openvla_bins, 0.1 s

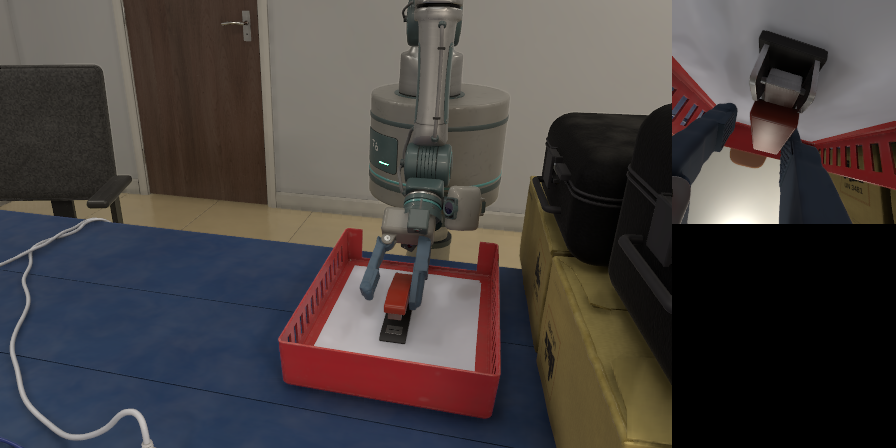R 112 114 846, -19 87 -45, 97 9 -23, 57. Camera 479, 0 -92 -40

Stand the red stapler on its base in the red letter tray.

128 128 128 128 128 128 165
